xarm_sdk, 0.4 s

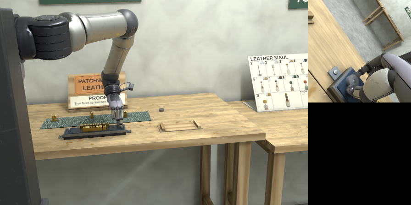R 366 -322 35, -7 0 -100, -99 -13 7, 11, tips 12 22 104, 13 54 105, 5 38 53, -9 36 47. Base. Camera -750 -312 435, 95 -12 -28, -14 -99 -3
arm.set_servo_cartesian([366.1, -322.1, 34.5, 176.0, 0.4, -82.7])
arm.set_gripper_position(116)
arm.move_thumb(11.5, 22.4, 104.0)
arm.move_index(12.6, 54.3, 105.3)
arm.move_middle(5.5, 37.8, 53.0)
arm.move_ring(-8.8, 35.7, 47.0)
base.move(0.0, 0.0, 0.0)

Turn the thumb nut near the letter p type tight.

arm.set_servo_cartesian([367.3, -321.7, 34.8, 176.1, 0.0, -76.9])
arm.set_gripper_position(178)
arm.move_thumb(10.7, 18.2, 104.2)
arm.move_index(13.2, 59.2, 105.7)
arm.move_middle(5.5, 37.9, 53.0)
arm.move_ring(-8.7, 35.8, 46.9)
